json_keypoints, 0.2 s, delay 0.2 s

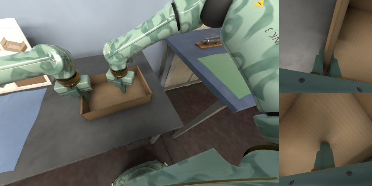R 535 -29 15, 0 1 -100, -49 -87 -1, 0. L 529 152 28, -1 4 -100, 3 -100 -4, 10. Base. Head -17 54. Camera 231 -21 399, 56 -17 -81, -29 -96 0
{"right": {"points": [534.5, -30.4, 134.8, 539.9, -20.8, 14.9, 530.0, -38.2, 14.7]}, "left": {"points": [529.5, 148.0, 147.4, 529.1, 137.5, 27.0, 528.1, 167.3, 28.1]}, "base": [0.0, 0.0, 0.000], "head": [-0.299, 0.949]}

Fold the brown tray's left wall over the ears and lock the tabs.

{"right": {"points": [535.4, -30.9, 125.3, 539.7, -21.7, 5.3, 529.8, -39.1, 5.3]}, "left": {"points": [530.6, 145.5, 132.9, 529.8, 139.8, 12.3, 528.9, 166.3, 14.0]}, "base": [0.0, -0.1, -0.001]}
